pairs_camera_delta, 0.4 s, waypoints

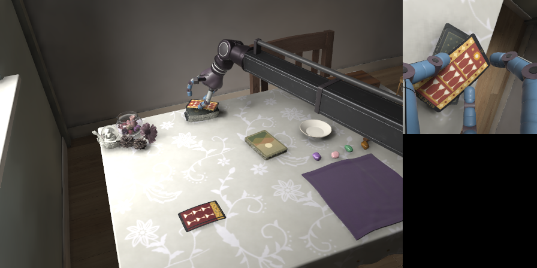R -9 -136 1377, -45 61 65, -14 -77 62, 59, tips 0 -38 146, 33 19 147, -33 18 147. Camera 779, -6 -80 -59

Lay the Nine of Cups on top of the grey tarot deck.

position x=+0 y=+3 z=+2 rotation rx=+0.0 ry=-0.1 rz=+0.0 grip=-3 thumb thumb_x=+0 thumb_y=+2 thumb_z=-1 index index_x=+0 index_y=+0 index_z=+0 middle middle_x=+2 middle_y=-3 middle_z=-1
